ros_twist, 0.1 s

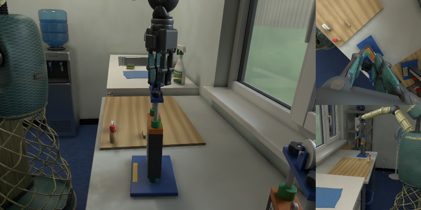R 895 -285 317, 0 0 -100, 86 -52 0, 28. Base. Camera 1065 -971 494, -23 91 -35, 97 26 4

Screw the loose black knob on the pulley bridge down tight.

twist: {linear: {x: 0.000, y: -0.009, z: -0.001}, angular: {x: 0.00, y: 0.00, z: 0.00}}
gripper: {position: 0.023}
cmd_vel: {linear: {x: 0.000, y: 0.000}, angular: {z: 0.00}}
